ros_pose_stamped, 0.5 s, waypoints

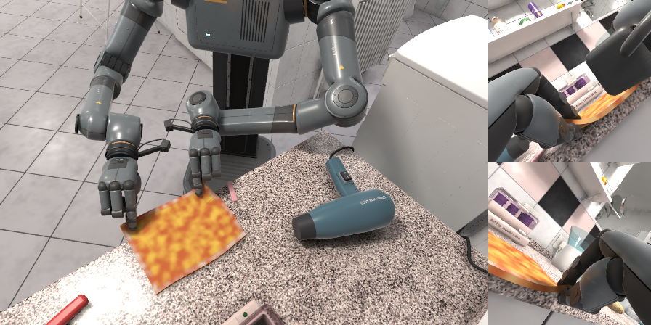R 662 -123 819, 73 22 -65, 62 19 76, 0, tips 15 35 125, 24 49 124, 6 44 71, -13 40 63. L 554 -3 817, 74 21 -64, -62 -18 -77, 0, tips 17 -37 125, 24 -53 126, 6 -44 75, -13 -40 67. Camera 916 98 1354, -64 -3 -77, -13 99 7
right_pose: {position: {x: 0.6617, y: -0.1232, z: 0.8187}, orientation: {x: 0.543, y: 0.727, z: 0.336, w: 0.252}}
right_gripper: {position: 0.0000}
right_thumb: {thumb_x: 0.0154, thumb_y: 0.0353, thumb_z: 0.1246}
right_index: {index_x: 0.0236, index_y: 0.0489, index_z: 0.1244}
right_middle: {middle_x: 0.0056, middle_y: 0.0441, middle_z: 0.0708}
right_ring: {ring_x: -0.0132, ring_y: 0.0402, ring_z: 0.0630}
left_pose: {position: {x: 0.5539, y: -0.0035, z: 0.8169}, orientation: {x: -0.724, y: 0.546, z: -0.256, w: 0.336}}
left_gripper: {position: 0.0000}
left_thumb: {thumb_x: 0.0165, thumb_y: -0.0372, thumb_z: 0.1248}
left_index: {index_x: 0.0240, index_y: -0.0531, index_z: 0.1257}
left_middle: {middle_x: 0.0056, middle_y: -0.0440, middle_z: 0.0751}
left_ring: {ring_x: -0.0131, ring_y: -0.0402, ring_z: 0.0668}

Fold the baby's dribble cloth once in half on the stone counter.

right_pose: {position: {x: 0.6693, y: -0.1137, z: 0.8431}, orientation: {x: 0.533, y: 0.757, z: 0.288, w: 0.246}}
right_thumb: {thumb_x: 0.0175, thumb_y: 0.0507, thumb_z: 0.1200}
right_index: {index_x: 0.0227, index_y: 0.0365, index_z: 0.1195}
right_middle: {middle_x: 0.0056, middle_y: 0.0442, middle_z: 0.0649}
right_ring: {ring_x: -0.0132, ring_y: 0.0412, ring_z: 0.0571}
left_pose: {position: {x: 0.5592, y: 0.0044, z: 0.8403}, orientation: {x: -0.751, y: 0.535, z: -0.254, w: 0.291}}
left_thumb: {thumb_x: 0.0184, thumb_y: -0.0528, thumb_z: 0.1197}
left_index: {index_x: 0.0230, index_y: -0.0375, index_z: 0.1198}
left_middle: {middle_x: 0.0056, middle_y: -0.0440, middle_z: 0.0697}
left_ring: {ring_x: -0.0132, ring_y: -0.0402, ring_z: 0.0614}
